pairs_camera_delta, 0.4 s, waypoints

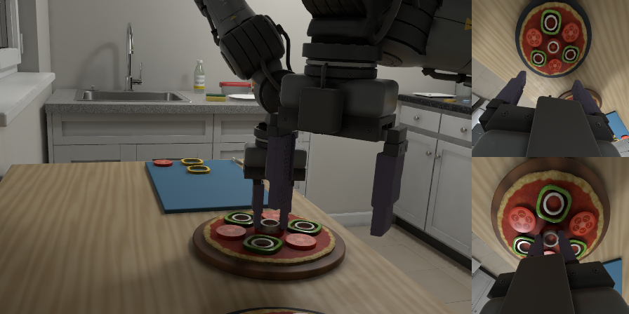R 56 102 777, -5 97 23, -100 -4 -3, 33. L 87 47 454, -5 97 23, -83 -17 54, 94. Base. Camera 1180, 4 -97 -23

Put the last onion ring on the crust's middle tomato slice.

R: position x=+0 y=+0 z=+0 rotation rx=+0.1 ry=+0.0 rz=+0.0 grip=+5 | L: position x=+0 y=+0 z=+0 | base forward=+0 left=+0 turn_left=+0.0
